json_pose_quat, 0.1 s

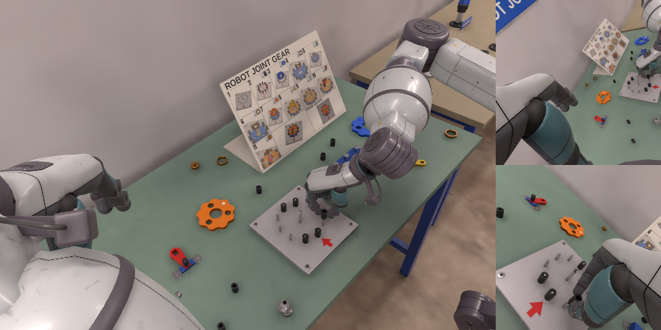R 597 90 71, 1 -1 -100, 99 10 1, 2, tips 21 40 153, 24 71 155, 9 54 79. L 669 561 479, 0 0 -100, -61 79 0, 119, tips 21 14 152, 30 -130 154, 6 -130 154. Base. Camera 380 644 820, 45 -56 -70, -83 -55 -9
{"right": {"position": [0.597, 0.090, 0.071], "rotation": [0.006, 0.669, 0.743, 0.001], "gripper": 0.002, "thumb": [0.021, 0.040, 0.153], "index": [0.024, 0.071, 0.155], "middle": [0.009, 0.054, 0.079]}, "left": {"position": [0.669, 0.561, 0.479], "rotation": [0.001, -0.325, 0.946, 0.002], "gripper": 0.119, "thumb": [0.021, 0.014, 0.152], "index": [0.030, -0.130, 0.154], "middle": [0.006, -0.130, 0.154]}, "base": [0.000, 0.000, 0.000]}

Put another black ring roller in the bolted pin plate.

{"right": {"position": [0.595, 0.091, 0.068], "rotation": [0.004, 0.669, 0.743, -0.003], "gripper": 0.000, "thumb": [0.022, 0.049, 0.150], "index": [0.025, 0.063, 0.152], "middle": [0.009, 0.056, 0.079]}, "left": {"position": [0.669, 0.560, 0.479]}}
